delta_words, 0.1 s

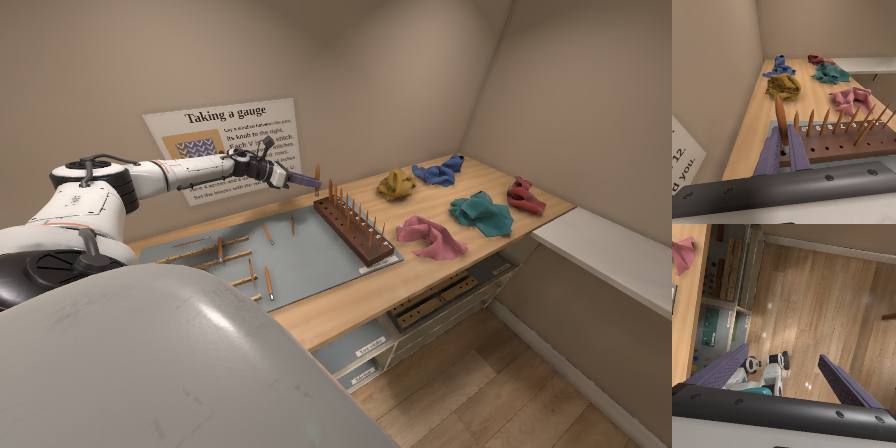R 344 213 -122, 7 99 13, 51 8 -86, 128. L -70 404 676, 79 48 39, 50 -11 -86, 14. Base. Head 42 41. Camera 544, 0 66 75, 100 0 0

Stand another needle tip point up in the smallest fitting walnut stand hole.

R right 0 L right 7 down 11 away 5 tipaway 7 ccw 2 tipright 3 close 13 B500500500 E499500
